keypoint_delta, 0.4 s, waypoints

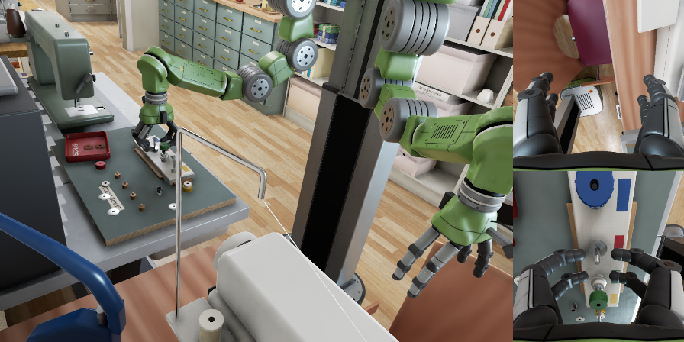R -234 565 1004, 0 100 0, 80 0 61, 32, tips 19 -24 130, 18 24 130, -18 23 130, -18 -23 130. L 366 443 458, 0 100 0, -93 0 -38, 126, tips 18 74 147, 18 -74 147, -18 -74 147, -18 74 147. Base. Camera 625, 6 52 85, 99 -12 0

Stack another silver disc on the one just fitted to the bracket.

R500466498500499501500499501t500500500i500500500m500500499r500500500 L500500500 B500500500
